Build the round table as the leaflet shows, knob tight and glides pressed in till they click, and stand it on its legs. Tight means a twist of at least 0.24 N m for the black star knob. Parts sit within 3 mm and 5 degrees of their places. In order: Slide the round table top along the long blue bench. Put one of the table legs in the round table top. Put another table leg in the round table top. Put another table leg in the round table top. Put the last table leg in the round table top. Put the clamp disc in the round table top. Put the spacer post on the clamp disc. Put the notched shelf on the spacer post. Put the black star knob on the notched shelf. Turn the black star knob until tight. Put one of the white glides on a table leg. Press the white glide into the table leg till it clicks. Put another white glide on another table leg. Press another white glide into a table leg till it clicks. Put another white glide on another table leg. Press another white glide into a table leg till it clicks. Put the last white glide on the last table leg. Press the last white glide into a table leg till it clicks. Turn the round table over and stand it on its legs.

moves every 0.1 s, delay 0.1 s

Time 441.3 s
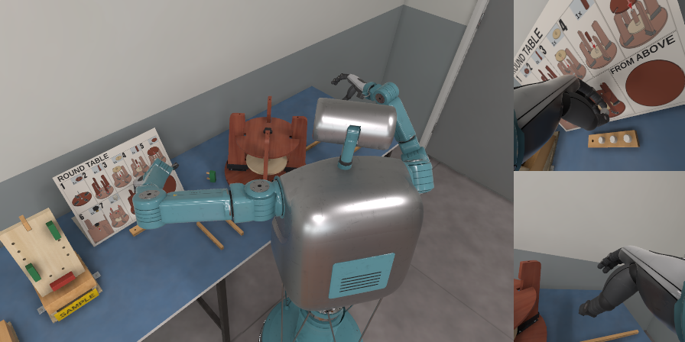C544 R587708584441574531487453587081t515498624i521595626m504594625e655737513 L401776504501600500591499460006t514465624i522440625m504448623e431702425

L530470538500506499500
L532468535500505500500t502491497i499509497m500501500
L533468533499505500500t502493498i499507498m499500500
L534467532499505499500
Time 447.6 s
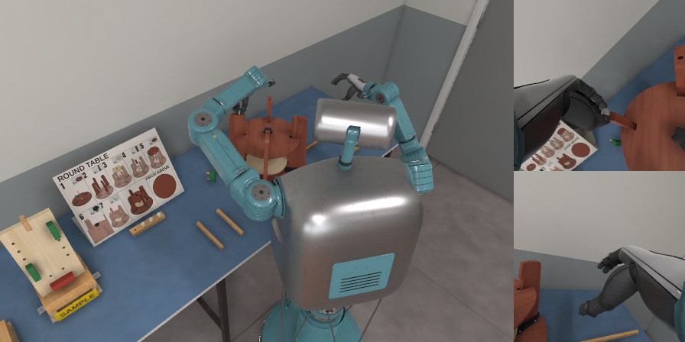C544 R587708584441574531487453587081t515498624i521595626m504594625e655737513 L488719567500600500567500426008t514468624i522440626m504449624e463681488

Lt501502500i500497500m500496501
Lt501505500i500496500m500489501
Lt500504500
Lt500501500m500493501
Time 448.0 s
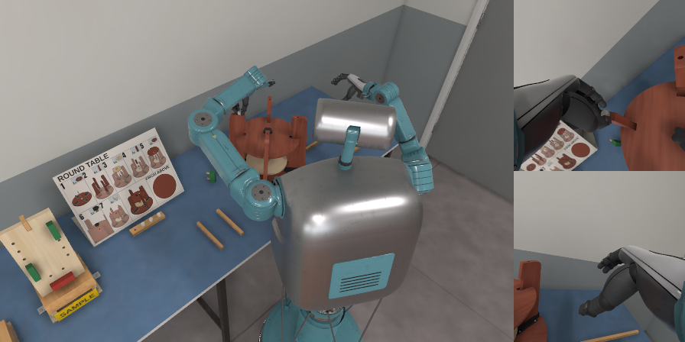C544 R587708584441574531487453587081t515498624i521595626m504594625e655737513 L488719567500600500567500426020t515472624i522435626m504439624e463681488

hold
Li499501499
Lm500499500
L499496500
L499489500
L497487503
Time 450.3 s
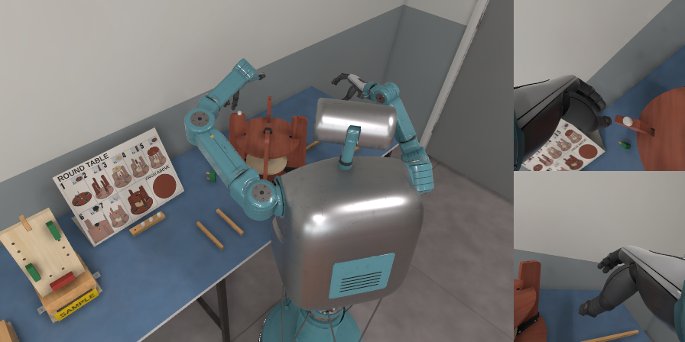C544 R587708584441574531487453587081t515498624i521595626m504594625e655737513 L473713565500600500570500428020t515471625i521436625m504436625e455680481

L454519473499494500500
L457522471499494500500
L459526470499494499500e474514466
L460530469500494499500e477512466
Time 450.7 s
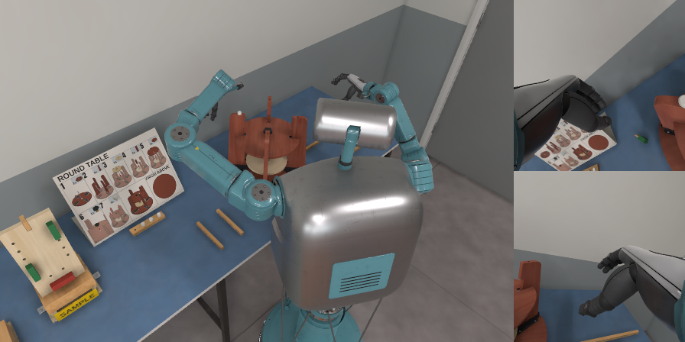C544 R587708584441574531487453587081t515498624i521595626m504594625e655737513 L454721553501600499576499435020t515471625i521436625m504436625e443686468

L462531469500494500500
L464532468499494500500
L466533468499494500500
L467533467499494500500
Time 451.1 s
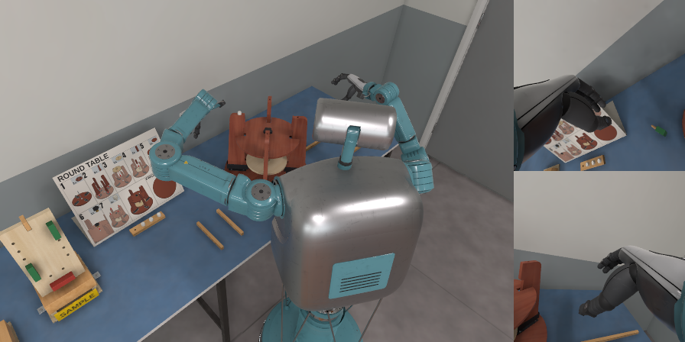C544 R587708584441574531487453587081t515498624i521595626m504594625e655737513 L438734540501600499581498442020t515471625i521436625m504436625e435692454

L468534466500494500500
L468534466500494500500
L468533465500494500500
L469533465500494500500
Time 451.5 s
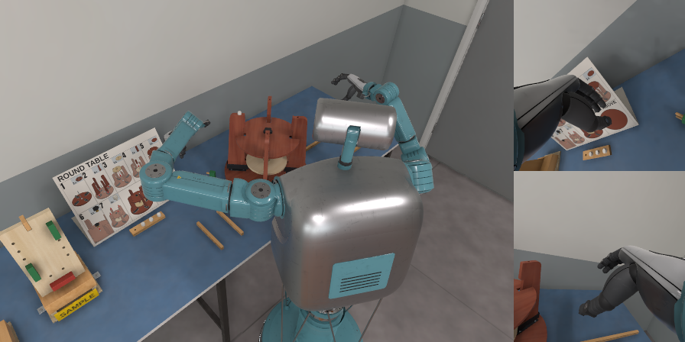C544 R587708584441574531487453587081t515498624i521595626m504594625e655737513 L427747527501600499585498448020t515471625i521436625m504436625e432697442

L470533464500494500500
L471533463500494500500
L471532462500494501500
L472532461500494501500
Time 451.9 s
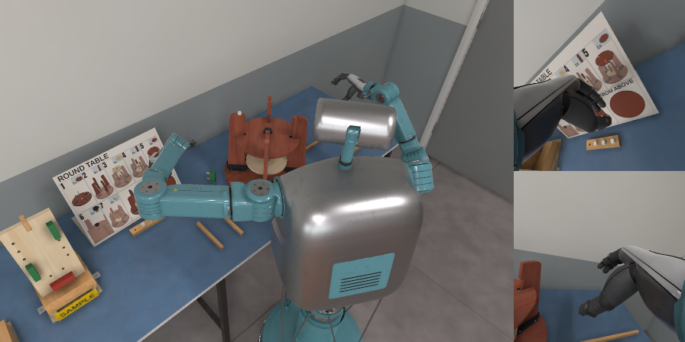C544 R587708584441574531487453587081t515498624i521595626m504594625e655737513 L412762510501600499590498456020t515471625i521436625m504436625e431701426

L472532461500494500500
L472531461501494500500
L473531461501494501500
L476532463500494501500
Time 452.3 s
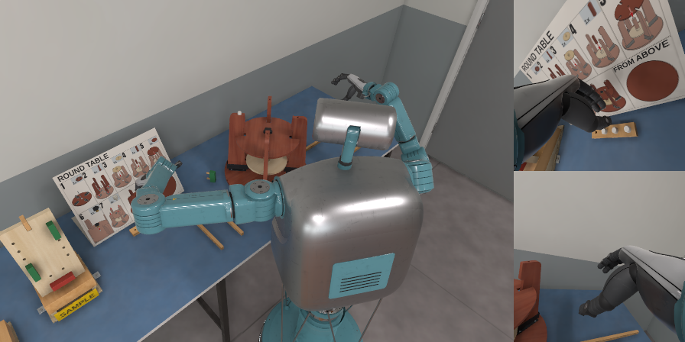C544 R587708584441574531487453587081t515498624i521595626m504594625e655737513 L402774496501600500593499463020t515471625i521436625m504436625e432701418

L483535474500496501500
L491537486
L497525494500499500500
hold
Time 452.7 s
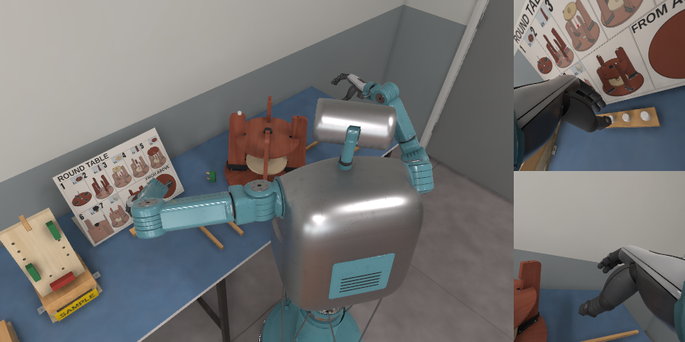C544 R587708584441574531487453587081t515498624i521595626m504594625e655737513 L394790484500600500595500469020t515471625i521436625m504436625e432702416

hold
hold
hold
hold
L500506501
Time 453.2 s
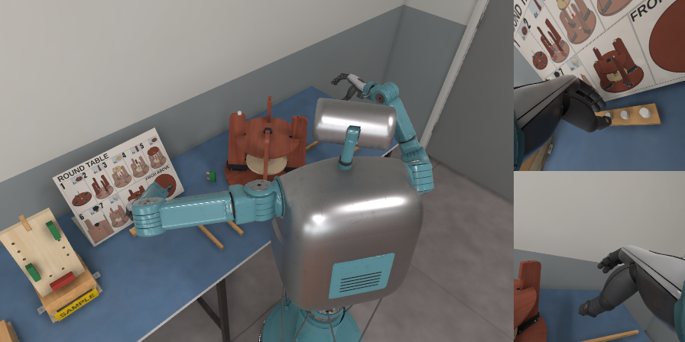C544 R587708584441574531487453587081t515498624i521595626m504594625e655737513 L394790484500600500595500469020t515471625i521436625m504436625e432702416

L500512501
L500514500
L500511499
L500507499
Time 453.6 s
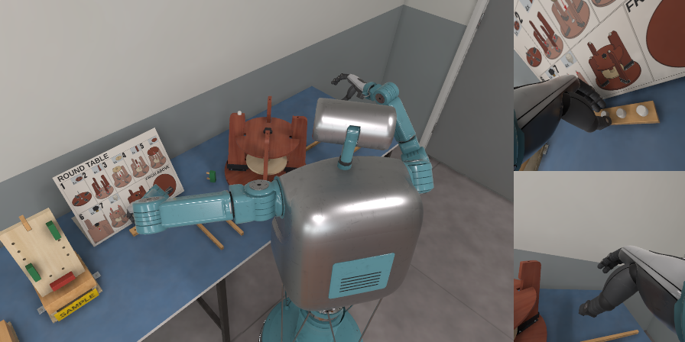C544 R587708584441574531487453587081t515498624i521595626m504594625e655737513 L394795484500600500595500469020t515471625i521436625m504436625e432704419

hold
Lt500494500i500504500m500505500
hold
Lt501494500i500504500m500505500
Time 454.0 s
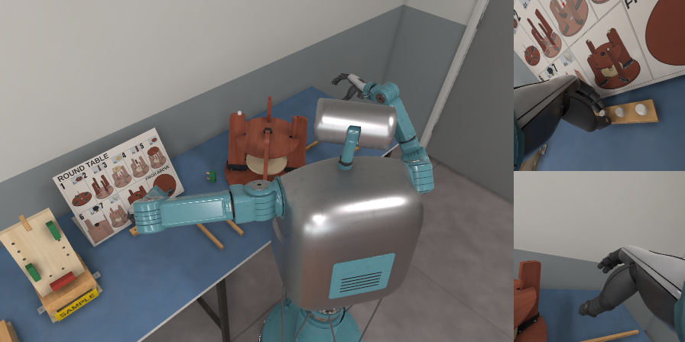C544 R587708584441574531487453587081t515498624i521595626m504594625e655737513 L395795484500600500595500469016t514470625i521439625m504439625e432704419

Lt501492499i500504500m500505500
L499503500t501492499i500504500m500505500
Lt500497499i500504500m500501500
Lt501495499i500501500m500501499
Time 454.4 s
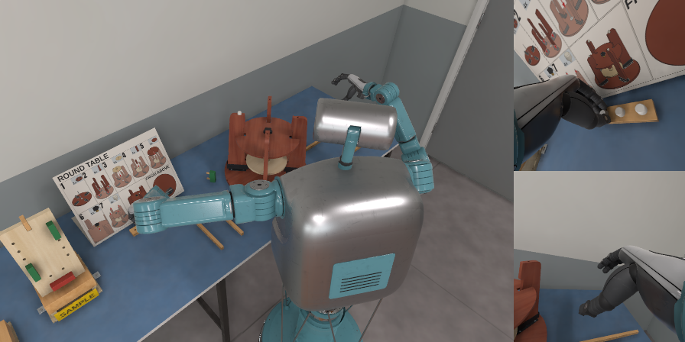C544 R587708584441574531487453587081t515498624i521595626m504594625e655737513 L395795484501600500595500469010t515467625i521442626m504442626e432704419

Lt501489497i500503499m500503498
Lt502484495i500506497m500505498
Lt502483495i500507497
Lm500506498
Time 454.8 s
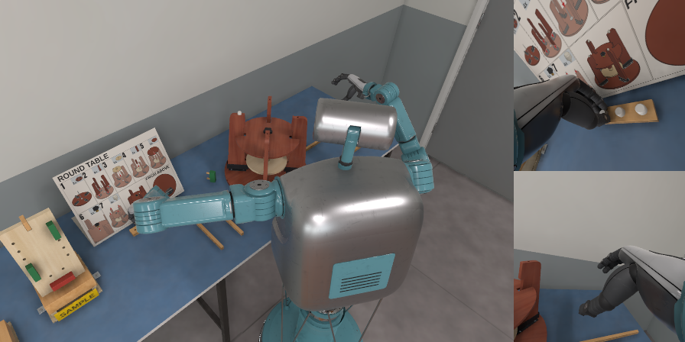C544 R587708584441574531487453587081t515498624i521595626m504594625e655737513 L395795484500600500595500469008t515466625i521443625m504442626e432704419

hold
hold
L500497500
L500490500
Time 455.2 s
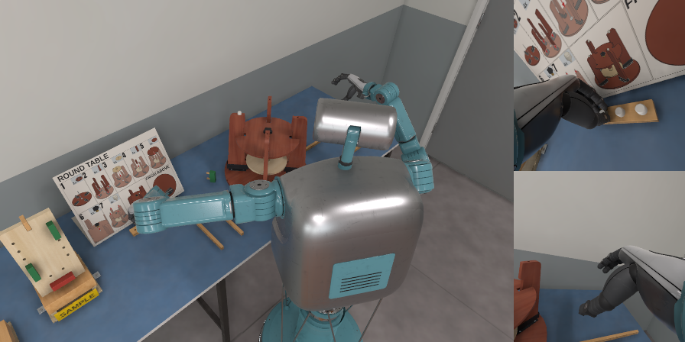C544 R587708584441574531487453587081t515498624i521595626m504594625e655737513 L395795484500600500595500469007t515465625i522443625m504442626e432704419

L503479503500501500500t500488496i499506498
L508471506500502500500t500490497i499505499m501505498
L520468515500504499500
L532470523500507499500i499505498
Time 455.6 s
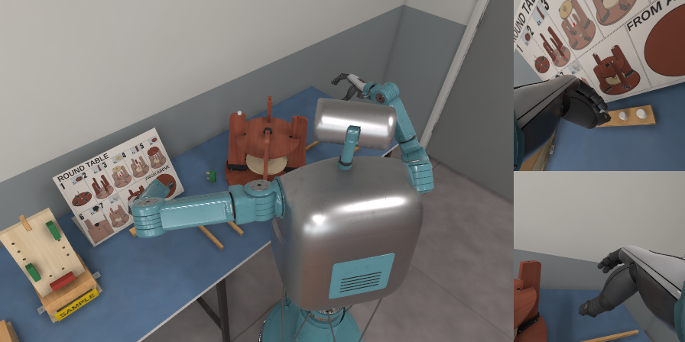C544 R587708584441574531487453587081t515498624i521595626m504594625e655737513 L398784487501600500594499466007t515465625i521442626m504442626e433701415

L539471526500509498500t500489496i499506497m501506497
L540471526500509498500t500488496i499507497
L540471525500509498500t500486495i499508497
L540471526500509498500m500507497
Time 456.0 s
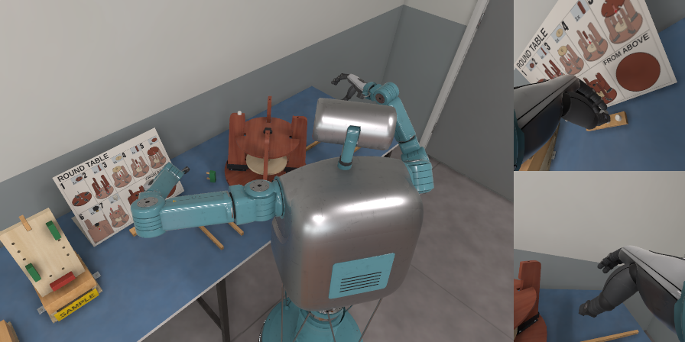C544 R587708584441574531487453587081t515498624i521595626m504594625e655737513 L415772498503600500589498455007t515465625i521443625m504442626e432701416

L540470525500509498500i500507498
L541470523500509499500t500488496i500506498m500506497
L541469522500509499500t500491497i500505498
L541469522500509499500t500489497
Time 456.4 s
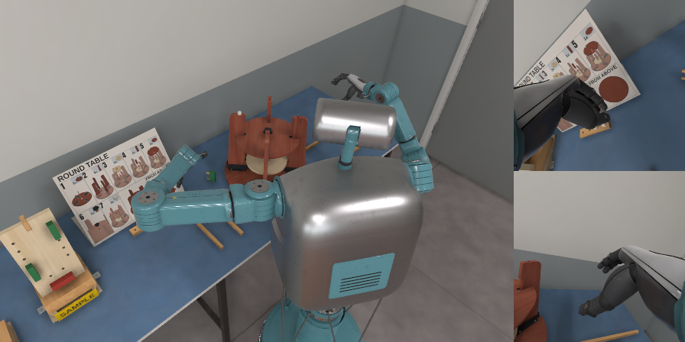C544 R587708584441574531487453587081t515498624i521595626m504594625e655737513 L430761507504600500583497445007t515465624i521443625m504442626e432701421

L541469521500509499500t500489497
L541469520500509499500t500490497i499504499
L541468519501509499500e501491529
L542467519501510499500
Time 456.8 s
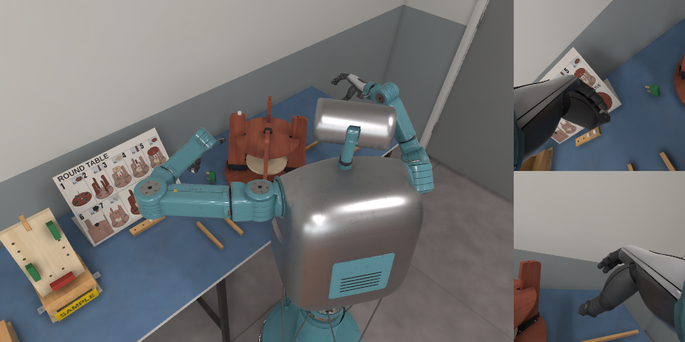C544 R587708584441574531487453587081t515498624i521595626m504594625e655737513 L449746516505600500574496433008t515465625i521443625m504442625e431699434

L542467518500510500500
L542469517500509500500
L542468516501509500500
L543468515501509500500
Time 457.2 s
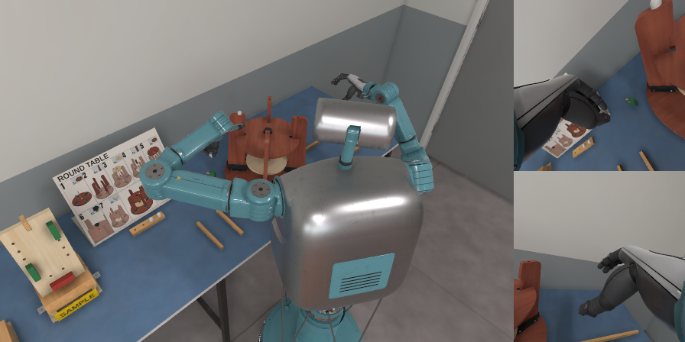C544 R587708584441575531487453587081t515498624i521595626m504594625e655737513 L467732523505600500564497424008t515465625i521443625m504442625e434694448

L544468515500509500500e514481537
L545469514500509500500e517480537
L545470513501509501500e519480535
L546472512501509501500e523480535
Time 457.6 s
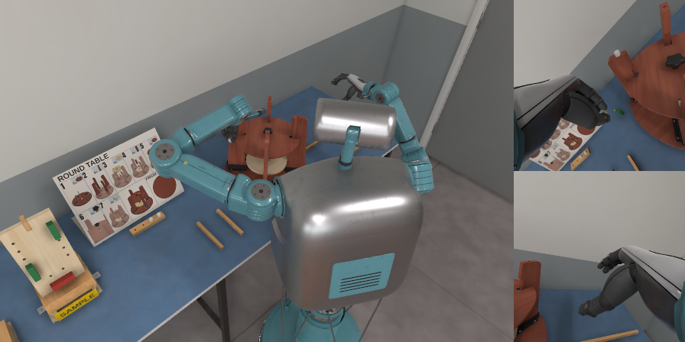C544 R587708584441575531487453587081t515498624i521595626m504594625e655737513 L486720529504600500554498416008t515465625i521443625m504442625e441687464

L548474512500509501500
L550477511500509501500
L551484511500509502500
L549492510501508502500t499490497i500506498
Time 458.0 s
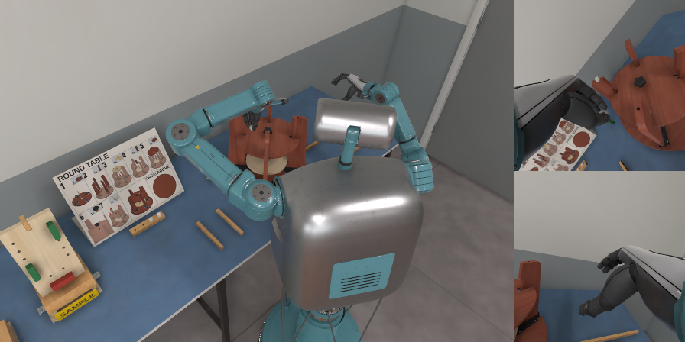C544 R587708584441574531487453587081t515498624i521595626m504594625e655737513 L506710534502600500543499410008t515465625i521443625m504442625e453679479

L534509506500506501500
L517522502t499488497e509506510
L505519500500501500500t499487495i499507497m501507497e501506503
L501507500e500500500
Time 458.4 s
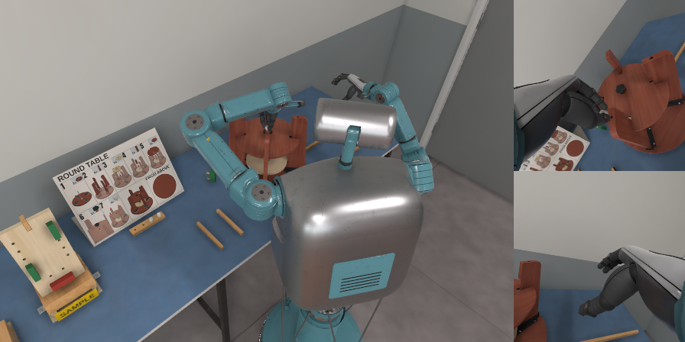C544 R587708584441574531487453587081t515498624i521595626m504594625e655737513 L516715535500600500538500407007t515465625i521444625m504442625e459680484

Lt500487496i499506498
Lt500490497i499503499m500506498
hold
L500500500
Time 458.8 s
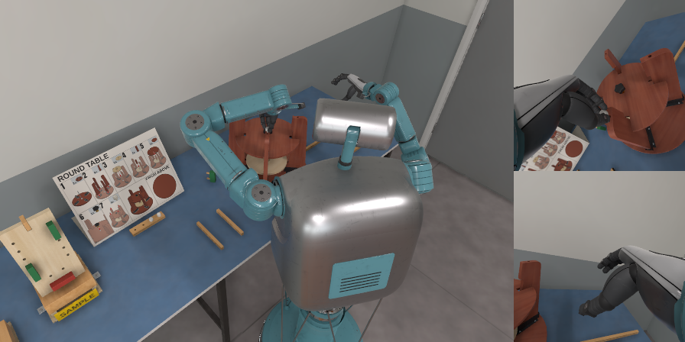C544 R587708584441574531487453587081t515498624i521595626m504594625e655737513 L516716535500600500538500407008t514465625i521443625m504442626e458679484

hold
L500503501
L499505501
L499506500
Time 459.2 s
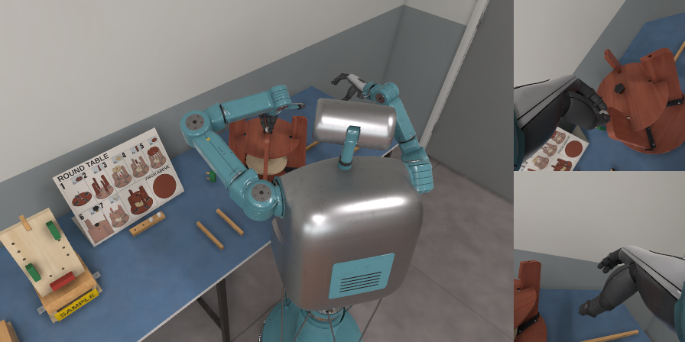C544 R587708584441574531487453587081t515498624i521595626m504594625e655737513 L516716536500600500538500407008t514465624i521443625m504442626e458680484

L500506500
L500506500
L500506500
hold
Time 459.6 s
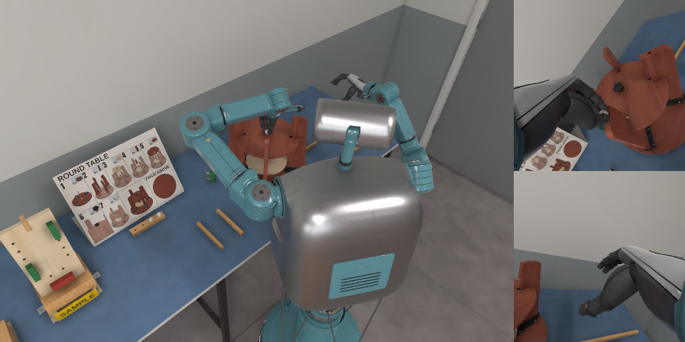C544 R587708584441574531487453587081t515498624i521595626m504594625e655737513 L516719536500600500538500407008t514465625i521443625m504442626e458681484

hold
hold
Lt500495499i500502500m500503499
Lt500499500i500501500m500501500
Lt500501500i500499500m500499500
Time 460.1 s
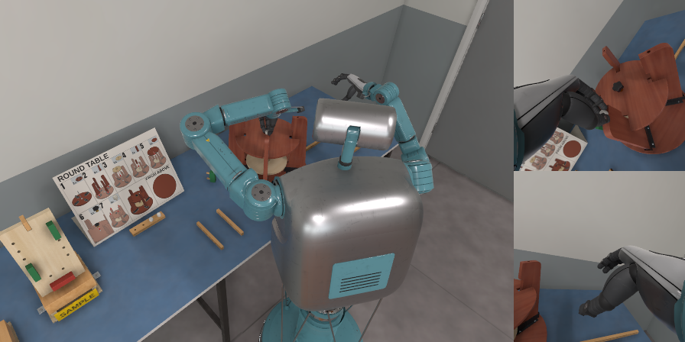C544 R587708584441574531487453587081t515498624i521595626m504594625e655737513 L516719536500600500538500407009t514466625i521443625m504442626e458681484

Lt500501500i500498500m500498500
Lt500502500i500497500m500497500
Lt500502500i500497500m500497500
Lt500504499i500495500m500494499
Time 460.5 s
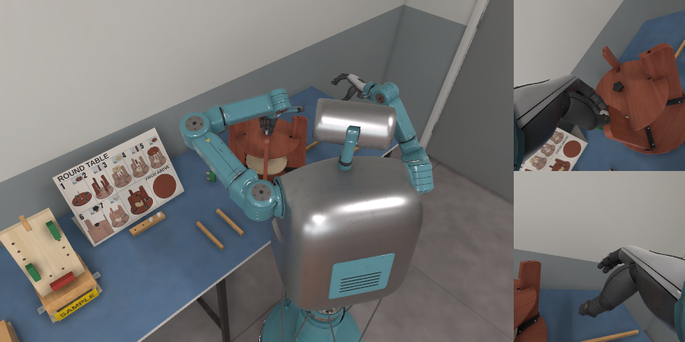C544 R587708584441574531487453587081t515498624i521595626m504594625e655737513 L516719536500600500538500407014t514469625i521440625m504440626e458681484

Lt500503499m500496499
Lt501501499
Lt501500500
hold
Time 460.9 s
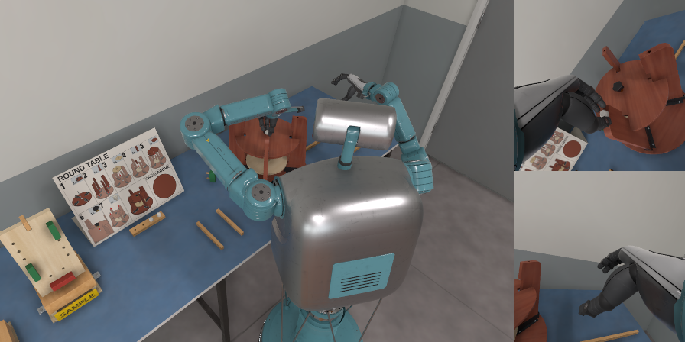C544 R587708584441574531487453587081t515498624i521595626m504594625e655737513 L516719536500600500538500407021t515471624i521436625m504435625e458681484

hold
L500495500
L500488500
L498487504
L494493509
L492500511
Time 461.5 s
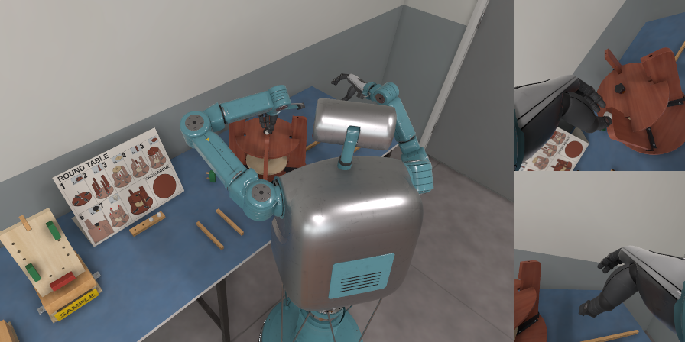C544 R587708584441574531487453587081t515498624i521595626m504594625e655737513 L515716536500600500538500407021t515471624i521436625m504435625e458680484

L494505508
L497507505
L499509502
L499510500
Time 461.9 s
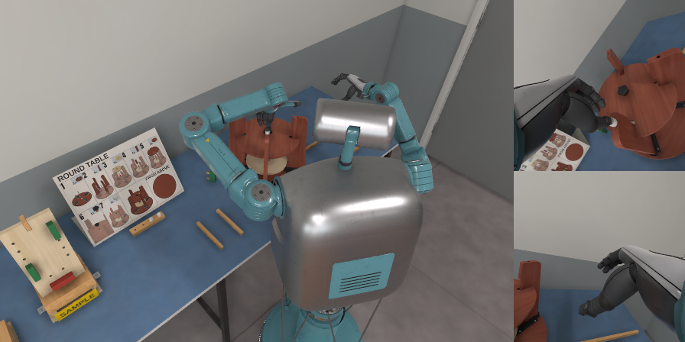C544 R587708584441574531487453587081t515498624i521595626m504594625e655737513 L513717540500600500538500407021t515471624i521436625m504435625e458681484

L499513500
L499514501
hold
hold
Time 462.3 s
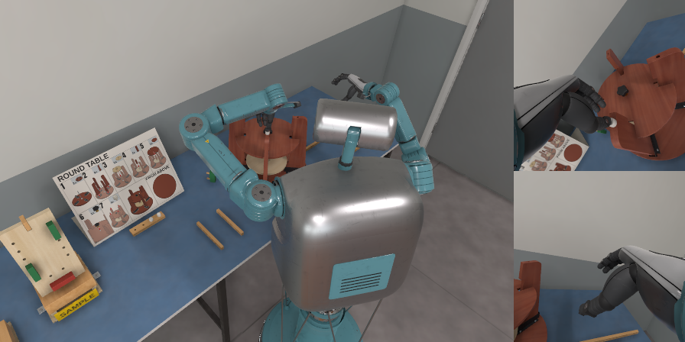C544 R587708583441574531487453587081t515498624i521595626m504594625e655737513 L513717540501600500537500407021t515471624i521436625m504435625e457682484

L498499500
L494487500500499501500
L477483496501496501500t500500501
L458489490501493500500e475499474
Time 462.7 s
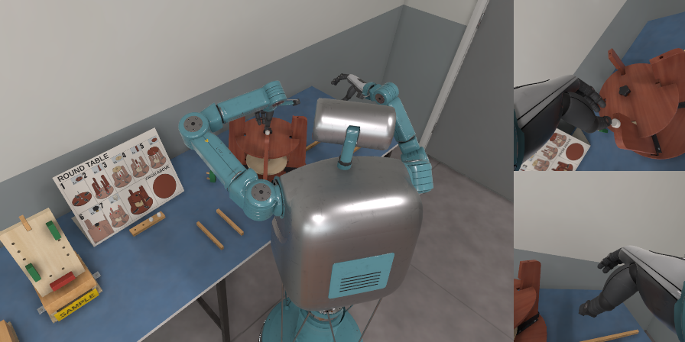C544 R587708584441575531487453587081t515498624i521595626m504594625e655737513 L511714540501600499538499408021t515471624i521436625m504435625e457681484

L448503488501491499500e468506466
L447514488500490499500
L449521487499490499500
L451525486499490500500
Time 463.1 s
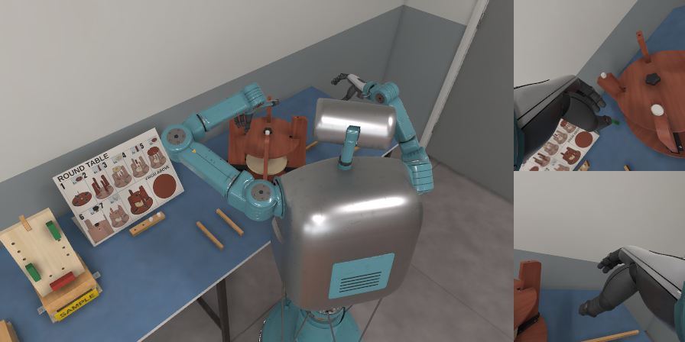C544 R587708584441574531487453587081t515498624i521595626m504594625e655737513 L488718534502600500552499414020t515471625i521436625m504435625e443685468

L453527485499490500500
L454529484499490500500
L455531484499489500500
L456532483499489500500
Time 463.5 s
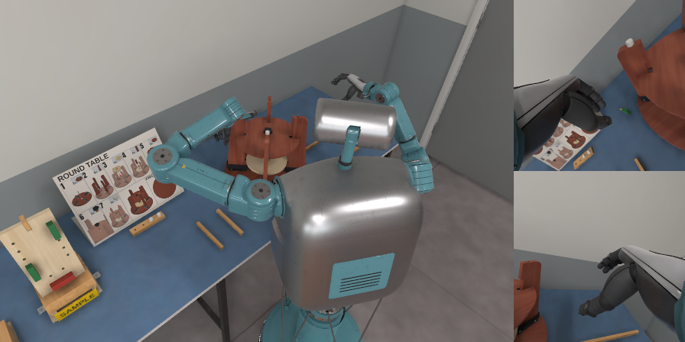C544 R587708584441574531487453587081t515498624i521595626m504594625e655737513 L468730528503600499564498423020t515471625i521436625m504435625e435693454

L457532482500490500500e490512465
L458533481500490500500e492509465
L458532481500490501500
L458532480499490501500
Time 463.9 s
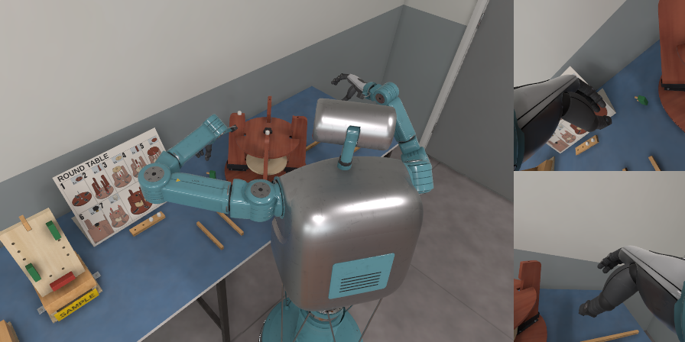C544 R587708584441574531487453587081t515498624i521595626m504594625e655737513 L453742521503600499573497432020t515471625i521436625m504435625e432697442

L459533479499490500500
L459533479500490500500
L459533478500490501500
L459532477500490501500
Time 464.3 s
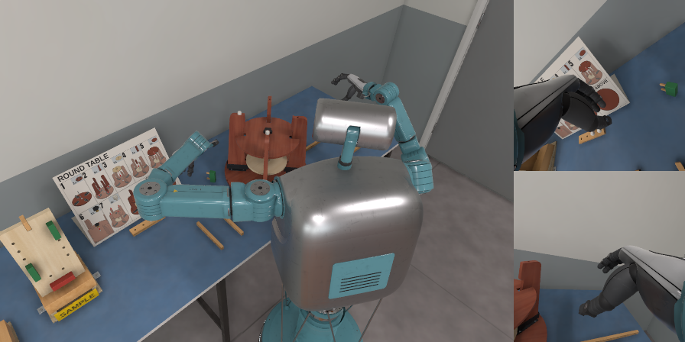C544 R587708584441574531487453587081t515498624i521595626m504594625e655737513 L433757511503600499583497445020t515471625i521436625m504435625e431701427

L460531476500490501500
L460532475500490501500
L460531475501490501500
L461531474501490501500
